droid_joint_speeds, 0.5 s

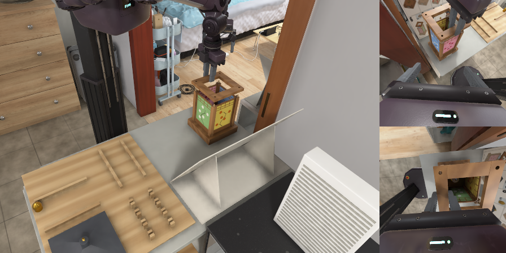R joints 105 4 -113 90 -68 16 112, 453 36 229, 0 0 -100, 90 -44 0, 27. L joints 105 89 -117 130 -44 9 67, 411 201 267, 29 -58 -76, -90 -44 0, 110. Torso joints 878. Base. Camera 826 -838 814, -34 66 -67, 87 49 4

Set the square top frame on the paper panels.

[-0.03, -0.01, -0.01, -0.02, 0.01, -0.01, -0.01, 1.00, 0.00, 0.00, 0.00, 0.00, 0.00, 0.00, 0.00, 0.00, 0.000, 0.000, 0.000, 0.000]
